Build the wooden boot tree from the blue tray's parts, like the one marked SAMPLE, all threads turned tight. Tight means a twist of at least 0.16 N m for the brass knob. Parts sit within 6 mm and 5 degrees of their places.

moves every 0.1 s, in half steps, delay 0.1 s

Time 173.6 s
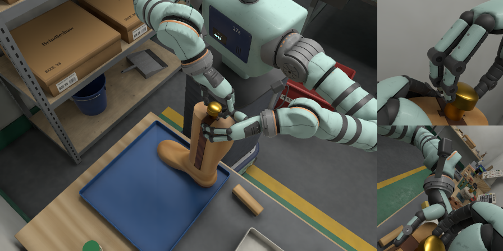C556 R522634351500600500581500441031t512518604i518562605m503561605e481618426 L523646349429540558563500578050t513492605i519430606m504429606e638653348

R499496504500510500500t502507500i499495500m500498500
R501496503500536500500t502517497i499489498m500495499
R501498503500572500500t503526491i499483495m500492497e471460531
R499498504500596500500t503526491m500492498
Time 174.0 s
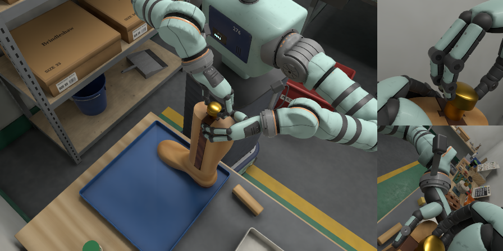C556 R522634350500600500567500425027t512520604i518559605m503559605e476613430 L523646349429540558563500578050t513491605i519430606m503429606e638654348

R501496506500602500500t503523492m500492498
R502496504500604500500t503520494i500486496m500493498
R502498501498604499500t503517495i500488497m500494498
R502496501498576499500t501509498i500494499m500497499
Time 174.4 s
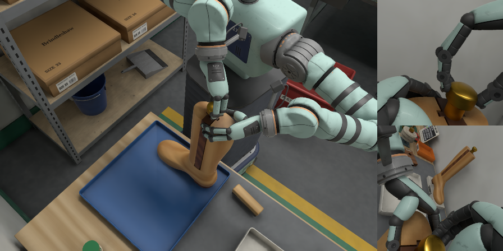C556 R522634351500600501495500400026t512521604i518559605m503559605e485597436 L522646349429540558563500577050t513491605i519430606m503429606e638654348

R499496502500528500500t500501500i499500500m501500500
R498498503500476500500t500499500i499501500m500501500
R497498505500430500500t500499500i499502500m500502500
R498498506500402500500t500499500i500502500m500503500
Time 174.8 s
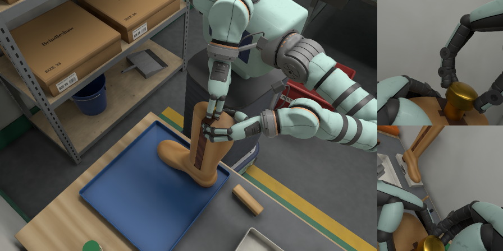C556 R522634350500600500488500401029t512519604i518561605m503560605e482600436 L523646349429540558563500577050t513492605i519430606m503429606e638653348

R499496504500396500500t500499500i500502500
R501496503500396500500
R502498501499396497500i500500499m500499500
R502500504499422497500t501500500i500498500m500499501
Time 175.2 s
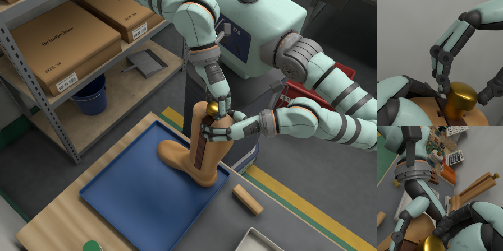C556 R522634351499600500562501421032t512518604i518563605m503562605e478616428 L522646349429541558563500578050t513492605i519430606m503429606e638654348

R501500506498472499500t501508499i500495500m500499500
R499496504500524500500t502518496i500489498m500496499
R499494504500572500500t503527491i499484495m500492497e474460531
R499496504499598502500t503524492i499486496m500493498
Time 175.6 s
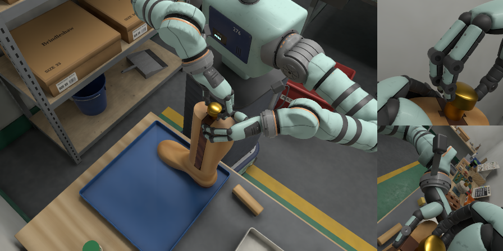C556 R522634350500600501567500426027t512520604i518559605m503560605e476614430 L523646349429540558563500578050t513491605i519429606m503429606e638654348

R501496506500602500500i499486496
R503496502500602500500t503521494i499487497
R502496501500604500500t503518495i499489497m501495499
R501494503498578499500t501510498i500494499m500498500
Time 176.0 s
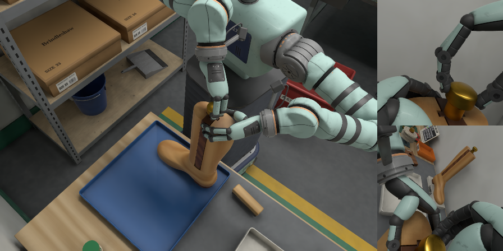C556 R522635351500600501495501400026t512521604i518559605m503560604e485597436 L522646349429541558563500577050t513491605i519429606m503429606e638654348

R499494502497530501500t500501500i500499500m499500500
R498496503500476500500t500499500i500501500m500501500
R497498505500428500500i500502500m500502500
R497498505500402500500t500499500i500502500m500503500
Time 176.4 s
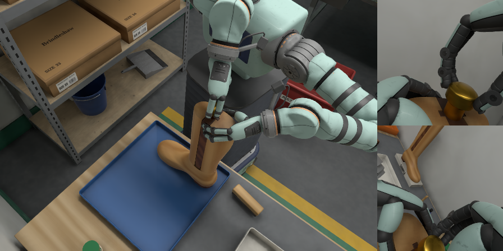C556 R522634350500600500488500401029t512519605i518561605m503561605e482600436 L523646349429540558563500578050t513492605i519430606m503429606e638653348

R498496503500396500500
R501498503501394498500m500500499
R503498502499394497500t499499499i500499500m500499500
R502498504498422499500t500501500i500496500m501496501
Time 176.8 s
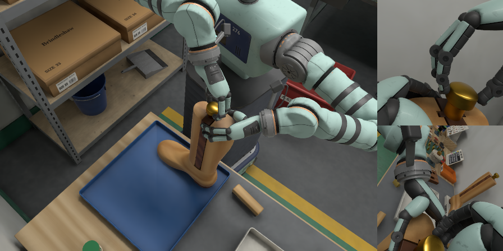C556 R522634351499600501562501422032t512518605i518562605m503562604e478616428 L522646349429541558563500578050t513492605i519430606m503429606e638654348

R501500506498472499500t501508498i499496499m501499500
R499498504500526500500t502519496i499490498m501496499e488488511
R499496504500572500500t503526492i499486496m500494498
R499496504500596500500t503524492
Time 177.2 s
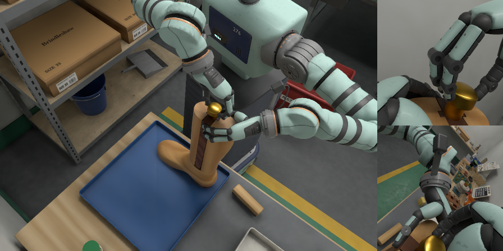C556 R522634350500600500567500426027t512521604i518560605m504560605e476614430 L523646349429540558563500578050t513491605i519429605m503429606e638654348

R502496504500604500500t503524492i499485496m500494498
R503496502498604499500t502522493
R502496501498604499500t502519494i499488497m501495498e573424517 Lt502462489
R499496502498576499500t501510498i500494499m500498500
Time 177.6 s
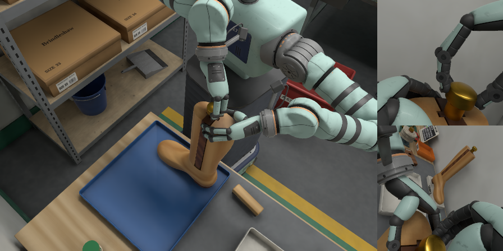C556 R522635351500600500495500400026t512521604i518559605m503560604e485597436 L522646349429540558563500577050t513491605i519429606m503429606e638654348

R498494503499528502500t501500500i501500500m499500500
R498496503500476500500t500499500i500501500m500501500
R498498503501430498500t500499500i499502500m500502500
R497498505500402500500t499499500i499502500m500503500
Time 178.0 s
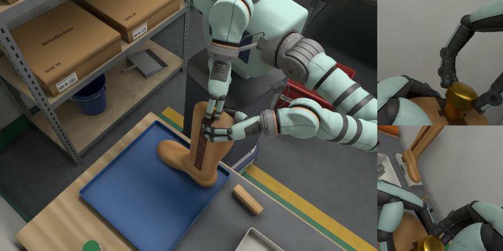C556 R522634350500600500487500401029t513519604i518561605m503561605e482599436 L523646349429540558563500578050t513491605i519430606m503429606e638653348

R498496503500394500500i500502500
R501496503498394499500m500499500
R501498503499394497500t500500499i500499500m500499500
R501500503499422497500t501501500i500496500m501496501
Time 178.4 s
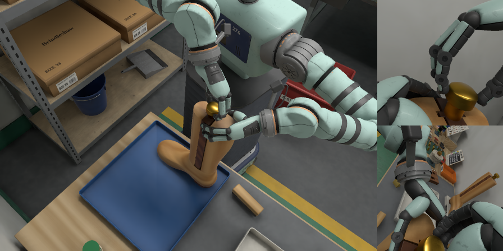C556 R522634351499600500562500421032t512518605i518563605m503562605e478615429 L522646349429541558563500578050t513492605i519430606m503429606e638654348

R502500504498472499500t501508499m501499500
R501496506500526500500t502518496i500491498m500497499
R498496506502572501500t502525492i499487496m500495498e473462532
R499496504500596500500t503522493
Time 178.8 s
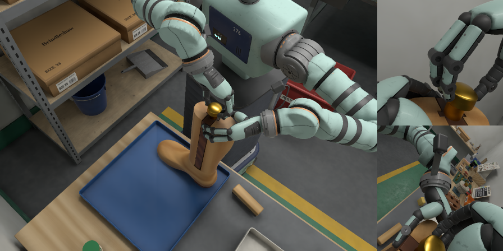C556 R522634350500600500567500426027t512521604i518560605m503560605e476613430 L523646349429540558563500578050t513491605i519430606m503429606e638654348

R501496503498604499500t503520494m500494498
R503496502498604499500t503519494i500488497
R502496501500604500500t503517495i500490498m500495499
R499496502500578500500t503509498i499495499m500497499
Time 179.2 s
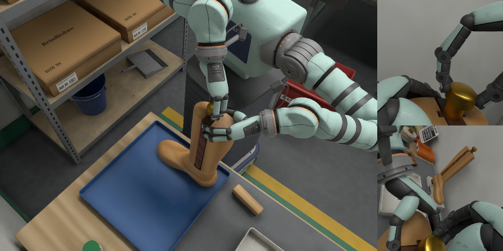C556 R522635351500600500495500400026t509522604i519559605m503560605e485597436 L522646349429540558563500577050t513491605i519429606m503429606e638654348

R496494502497528501500t502500500i499501500m500499500
R498496503500476500500t503499500i499501500m500501500
R497498505500430500500t502499500i499502500m500503500e447540492
R499498504500404500500t501499500i499502500m500504500
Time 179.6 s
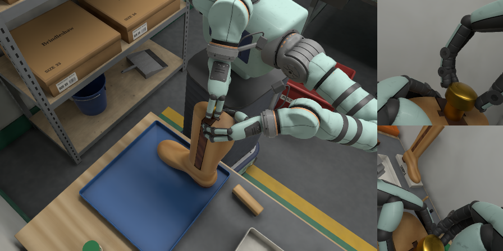C556 R522634350500600500481500402029t510519604i518561605m503560605e485597436 L523646349429540558563500577050t513491605i519430606m503429606e638653348

R501498503500396500500t500499500m500502500
R501498503500394500500m500499500
R502496504501394498500i500499500m500499500
R502498504499424497500t502500500i500496500m500496500
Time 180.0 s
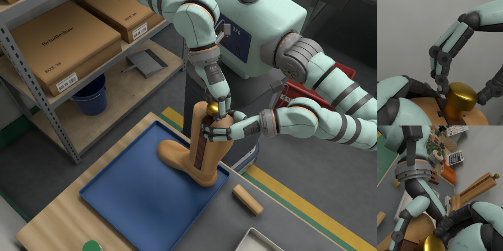C556 R522634351499600500562501422032t511518604i517563605m503562605e478615429 L522646349429541558563500578050t513491605i519430606m503429606e638654348

R502500504498472499500t502504500i500498500m501500500
R499496504500524500500t502514498i500493499m500497500
R499496504500572500500t503524493i500487497m500495499
R501496506500598500500t503528490i500483495m500492498
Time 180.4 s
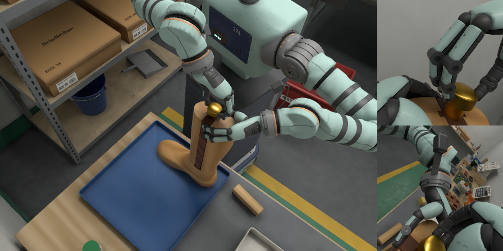C556 R522634350500600500567500426027t511521604i518560605m503560605e476614430 L523646349429540558563500578050t513491605i519430606m503429606e638654348

R502496504500604500500t505523492i499486496m500494498e515424535
R502496501498604499500t509520494i498487497m500493498
R502496501498606499500t512515497i498491498m500495499
R501496503500578500500t507507499i499495499m500499500
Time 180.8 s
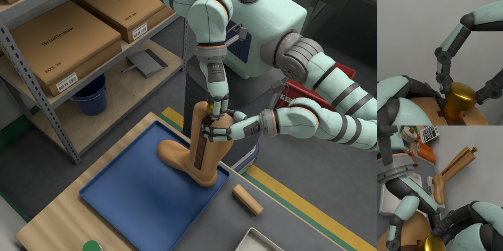C556 R522635350500600500495500400023t505523603i519559605m503558604e484597436 L523646349429540558564500577050t512492605i519430606m503429606e638654348

R503496502500528500500t500499500i501499500m500503501
R502498504500476500500t500498500i501500500m500505501e487510498
R501498506500430500500t501497500i501501499m500504500
R499498504500404500500t501497500i500502500m500504500
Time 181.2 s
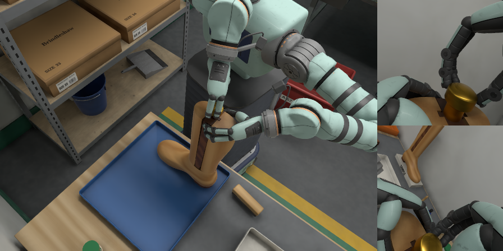C556 R522635350500600500488500401026t504522603i520561605m503560605e482599436 L523646349429540558563500577050t512492604i519430605m503429606e638653348

R498498503500396500500t501497500i500502500m500503500
R501498503500396500500m500501500
R503498502501396498500t502497500i499500500
R502498504501418498500t505497501i499500500
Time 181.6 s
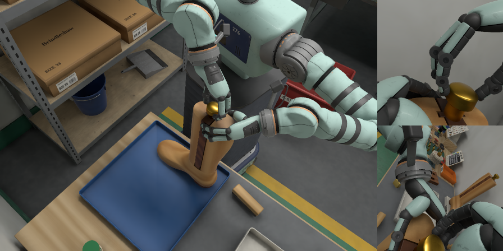C556 R522634351500600500562500421032t505518603i520562605m503563605e478615429 L522646349429541558563500578050t513492604i519430605m503429606e638654348

R502500504498460499500t506498501i499500500
Rt505499501
hold
Rt502500500i499501500
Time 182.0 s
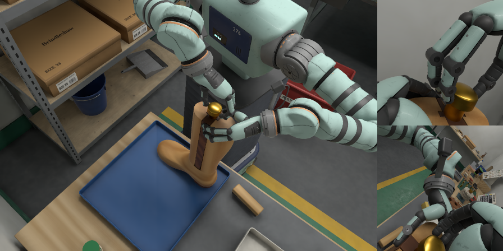C556 R522635350501600500581499441034t511516604i519562605m503563605e480618427 L523646349429540558563500578050t513492604i519430605m503429606e638654348

hold
R501498503500502500500t501503500i499498500m500498500
R499496504500508500500t501503500i500499500m501500500
R498496506500520500500t501512498i500493499m501497500
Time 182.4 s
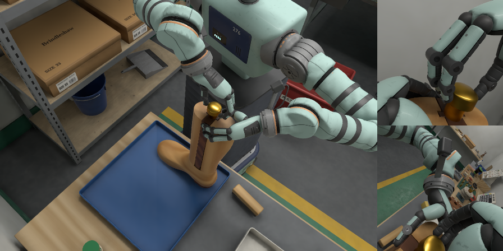C556 R522635350501600500581499441034t512516604i518563605m503562605e480618427 L523646349429540558563500578050t513492604i519430605m503429606e638654348

R501496506502552501500t500503500i500497500
R501496506500586500500t501509498i500494499e476448535
R502496504499602502500t503519495i499488497m500495499
R502496504500604500500t504526491i499483495m500492497
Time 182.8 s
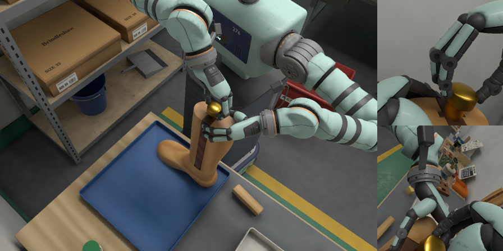C556 R522635351500600500543500410027t511520604i518560605m504561605e477607434 L522646349429540558563500577050t513492604i519430605m503429606e638653348

R501496503498604499500t505523493i499485496
R499496502498596499500t506518495i499488497m500493498
R499496502498554499500t504506499i499496499m500499500
R501496503500504500500t503499500i499501500m500502501e509496501
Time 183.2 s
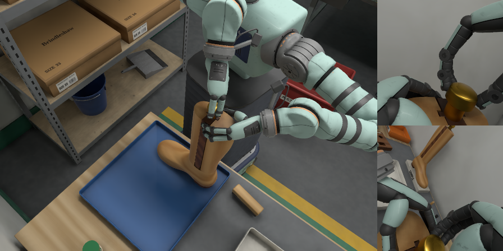C556 R522634351500600500474500404024t505522603i519559605m504558604e488595437 L523646349429540558564500577050t512492604i519430605m503429606e638654348

R499498504502452501500t504498500i499502500m500504501e463528497
R499498504500414500500t503497500i500502500m500504500
R498498503498398499500i500501500
R498498503500396500500t501499500m500501500
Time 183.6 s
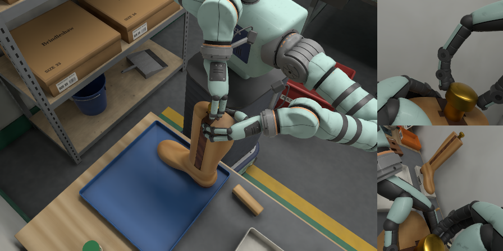C556 R522634351500600500517500401031t509519603i518562605m504562605e477605434 L522646349429541558563500577050t513492604i519430605m503429606e638653348

R501498503500396500500i500499500m500499500
R503498502500404500500t504501501i499498500
R502498504500446500500t504504500
R501498506500498500500t504515497i499491498m500496499
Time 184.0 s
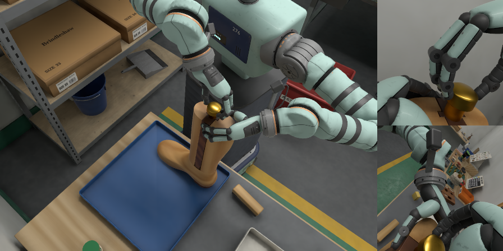C556 R522635351500600500578500437031t511518604i518561605m504562605e480617427 L523646349429540558563500578050t513492604i519430605m503429606e638654348

R498496506500550500500t503525492i499484496m500493498e476472525
R499496504500588500500t503526491i500482495m500492498
R499496504498602499500t504524492m500492498
R501496503498604499500t508521493i499487496
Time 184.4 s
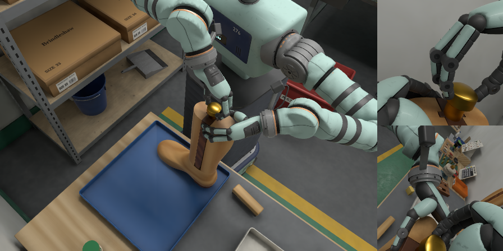C556 R522635351500600501543501410025t506522603i519558605m504561604e476607434 L522646349429541558563500577050t512492604i519430606m503429606e638654348

R502496501500606500500t512516496i497491497m500495499 Lt504461489i498526494m501516496
R500496500499598502500t511510499i498495499m500497500
R501496503499554502500t504503500i499497500m500501500
R502496504500504500500t500498500i501499500m500503500
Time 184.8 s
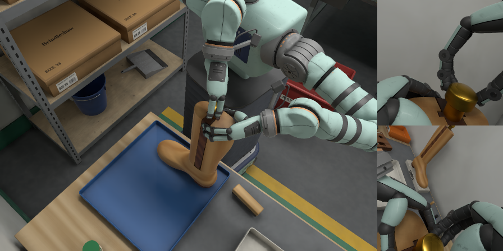C556 R522635350500600500474500403022t504524603i519559605m504558604e488594437 L523646349429540558564500577050t512492604i518430605m504430605e638654348

R499498504501452498500t499498500i501499500m500504501
R499498504500414500500t500497500i501500500m500504501 Lt504461489i499524495m500514497
R499498504500398500500t500497500i501501499m500504500
R499498504500396500500m500502500
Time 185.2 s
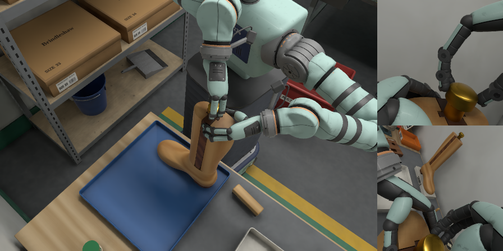C556 R522634351500600500517500401029t503520603i521560605m504562605e477605434 L522646349429541558563500577050t513492605i518430605m504430605e638653348

R502498504500396500500m500499500
R503498502500404500500t509500502i497499501
R501498503498446499500i497498501m500496501
R499498504498498499500t508507500i497497500m500499500
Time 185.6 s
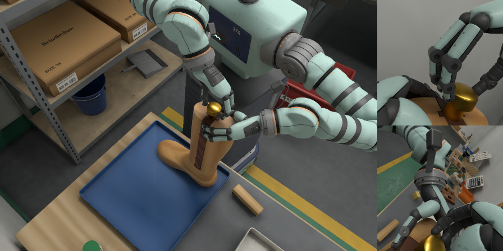C556 R522635351500600500578500437031t507518604i519561605m504562605e479617427 L523646349429540558563500578050t513492605i517430605m504430605e638654348

R498496506502550501500t504517496i499491498m500495499e481472521
R499496504502588501500t502515496
R502496504500602500500t503513497
R502498504498604499500t504510498i499494499
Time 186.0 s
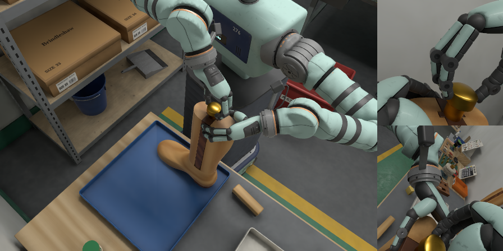C556 R522635351500600501543501410026t509521604i519560605m504560605e477607434 L522646349429541558563500577050t513492605i517430605m504429605e638654348

R502498501498604499500t506508499i498495499m500497499e562420523
R502496501500596500500t506506499i499496499m500499499
R501496503499554502500t502502500i500498500m500501500
R502496504499502502500t500499500i501500500
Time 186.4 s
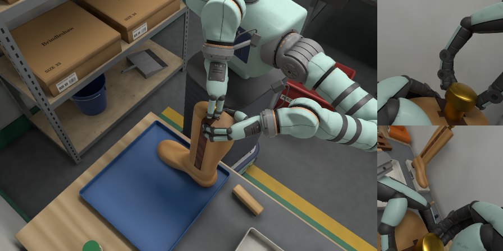C556 R522635351500600500474500404026t508521604i518560605m504559604e489594437 L523646349429540558563500577050t513492604i517430605m504429605e638654348

R499498504500452500500i501501500m500502501
R498498503500414500500t500498500i500501500m500503501
R498498503500398500500t500498500i500502500m500503500
R499498504500396500500
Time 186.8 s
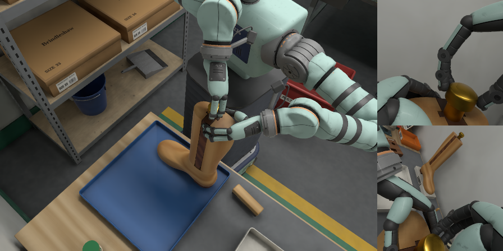C556 R522635351500600500517500401030t507519604i519562605m504562605e477605435 L522646349429541558563500578050t513492605i517430605m504430605e638653348

R502498504500396500500i500501500m500500499
R503498502501404498500t505501501i499497500m500497500
R501498503499446497500t506504500m500499500
R499498504498498499500t505513498i499492499m500497500
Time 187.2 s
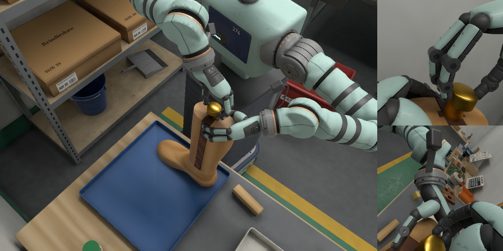C556 R522635351500600500578500437031t510518604i519562605m504562605e480617427 L523646349429540558563500578050t513492605i517430605m504430605e638654348

R498496506499546502500t503516496i499491498m500496499e478474521
R501496506499578502500t502513497
R502496504500590500500m500496499
R502496504500592500500t505510498i499494499
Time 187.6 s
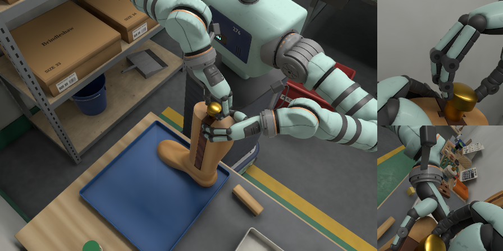C556 R522635351500600500547500412026t509521604i519560605m503561605e476608434 L522646349429541558563500577050t513492605i517430605m504429605e638654348

R502496501500592500500t506508499i499495499m500498500
R502496501498584499500t505505499i499497499m500499500
R501496503498546499500t501502500i500499500
R499498504500500500500t499500500i501500500m500501500
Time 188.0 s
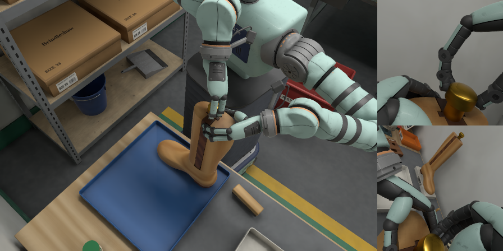C556 R522634351500600500487500401027t509521604i519561605m503560605e484596437 L523646349429540558563500577050t513492605i517430605m504429605e638654348

R498498503500456500500t499499500i500501500m500502500e470528494
R498498503500422500500t499498500i500501500m500503500
R498498503500408500500i500502500m500503500
R499498502500412500500m500501500
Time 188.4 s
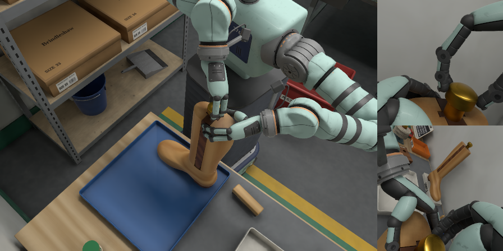C556 R522635351500600500526500404031t508519604i519562605m503562605e476607434 L522646349429541558563500578050t513492605i517430605m504430605e638653348

R501498503500448500500t501497500i500501500m500499500
R502498504t502497500i499500500m500499500
Rt503498500 Lt502461489
Rt503499500
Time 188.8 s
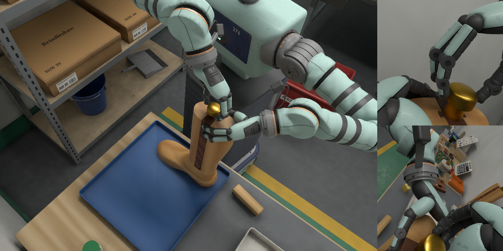C556 R522635351500600500555500417034t509516604i519563605m503562605e476612432 L523646349429540558563500578050t513492605i517430605m504430605e638654348

R499496504498502499500
Rt502500500
hold
R501498503
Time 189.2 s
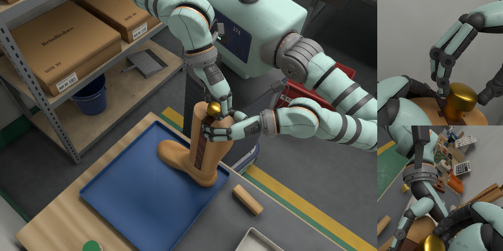C556 R522635351500600500555499416034t512516604i518563605m503562605e475612432 L523646349429540558563500578050t513492605i517430605m504430605e638654348

hold
Rt500503500i500497500m500498500
Rt500508500i500491500m500492500
Rt500503500i500496500m500498500
Rt501510498i499494498m500498499
Rt502521494i499488496m500495498
Rt503528490i499482494m500492497
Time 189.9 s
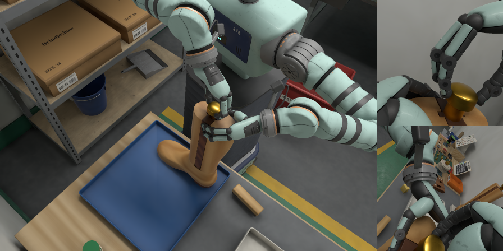C556 R522635351500600500555499416026t512521604i518559605m503559605e475612432 L522646349429540558563500578050t513492605i517430605m504430605e638654348

R501496503500502500500
R501496503500516500500t503528490i499480494m501489497
R501496503500532500500
R501496503500538500500m501490497
R499496504500540500500t506528489
